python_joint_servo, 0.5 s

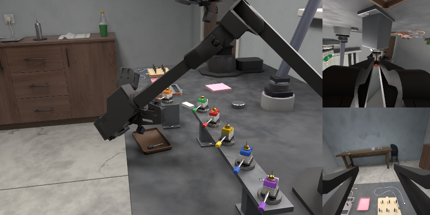R joints -101 -67 148 87 109 101, 253 -485 1126, 99 13 -11, 13 -99 -6, 66. L joints 21 47 83 79 100 -129, 400 128 891, -58 -81 -4, 81 -58 -3, 7. Camera 438 882 1167, -6 -93 -36, -100 8 -3
right.servo_j([-1.755, -1.171, 2.581, 1.514, 1.898, 1.766])
right.gripper.move(0.066)
left.servo_j([0.367, 0.819, 1.442, 1.378, 1.741, -2.255])
left.gripper.move(0.007)

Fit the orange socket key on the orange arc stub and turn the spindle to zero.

left.servo_j([0.367, 0.819, 1.442, 1.380, 1.742, -2.983])
left.gripper.move(0.002)
